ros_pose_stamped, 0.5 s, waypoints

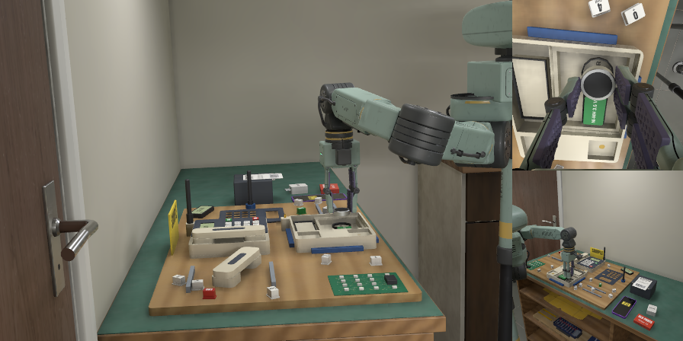R 531 -61 77, 0 0 -100, -100 -8 0, 38. Base. Camera 745 1412 436, -1 -98 -18, -100 2 -5
pose: {position: {x: 0.5308, y: -0.0612, z: 0.0771}, orientation: {x: 0.736, y: -0.677, z: 0.000, w: 0.002}}
gripper: {position: 0.0377}
base: {forward: 0.0000, left: 0.0000, turn_left: 0.000}

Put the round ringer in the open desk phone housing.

pose: {position: {x: 0.5314, y: -0.0616, z: 0.0584}, orientation: {x: 0.737, y: -0.674, z: -0.039, w: -0.042}}
gripper: {position: 0.0312}
